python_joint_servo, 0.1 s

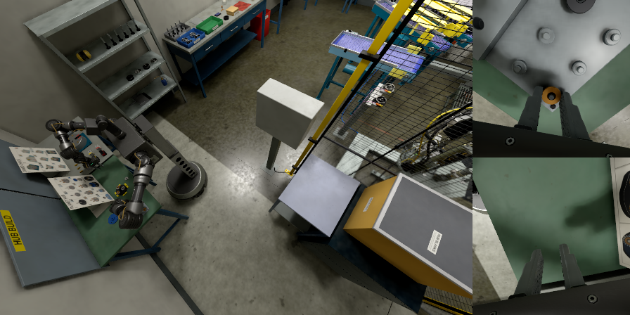R joints 111 39 -118 125 -69 4 79, 435 -270 976, 0 0 -100, 100 6 0, 24. L joints 96 51 -119 131 -68 -13 111, 376 323 885, 0 0 -100, -83 -56 0, 25. Torso joints 762. Base. Camera -129 1108 2245, -25 -35 -90, -69 71 -9
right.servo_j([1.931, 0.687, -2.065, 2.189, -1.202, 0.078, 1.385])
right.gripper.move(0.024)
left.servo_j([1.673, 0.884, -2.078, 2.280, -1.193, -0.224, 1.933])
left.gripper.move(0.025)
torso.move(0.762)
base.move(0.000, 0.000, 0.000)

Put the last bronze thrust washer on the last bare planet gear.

right.servo_j([1.931, 0.689, -2.065, 2.191, -1.202, 0.077, 1.385])
left.servo_j([1.713, 0.876, -2.063, 2.311, -1.218, -0.187, 1.975])
left.gripper.move(0.013)
